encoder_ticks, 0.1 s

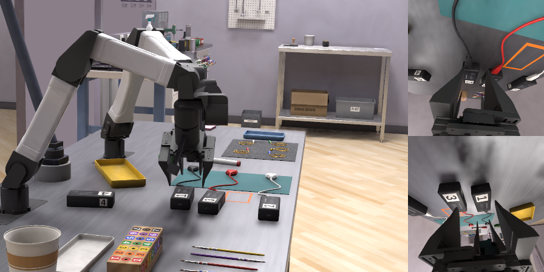R joints 14 26 83 69 62 -86, 432 -163 73, -9 46 -88, -98 -19 0, 75. L joints 39 29 83 48 74 -41, 398 -3 60, 9 -43 -90, 99 12 4, 45. Camera 860 -1656 484, -25 95 -19, 97 26 3
2212,2349,2988,2833,2756,1067,75,2497,2377,2988,2591,2890,1577,45

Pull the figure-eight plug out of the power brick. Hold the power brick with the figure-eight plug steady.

2212,2349,2988,2833,2756,1067,75,2497,2377,2988,2591,2890,1577,45
